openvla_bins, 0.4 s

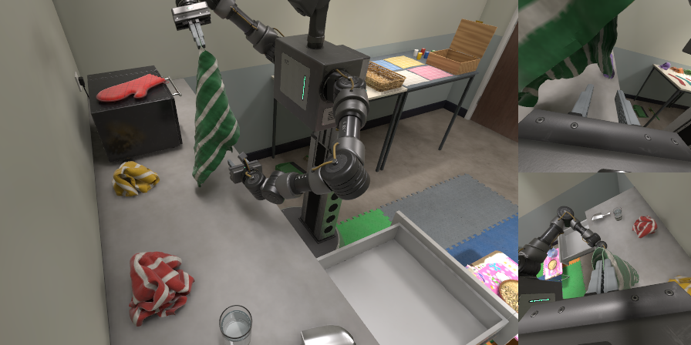R -180 -396 942, 32 94 -11, -94 30 -17, 2. L -88 -43 1173, -42 -42 81, 90 -27 33, 40. Camera 1739, 0 -78 -63

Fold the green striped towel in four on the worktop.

128 128 128 128 128 128 0 124 113 138 128 128 128 69
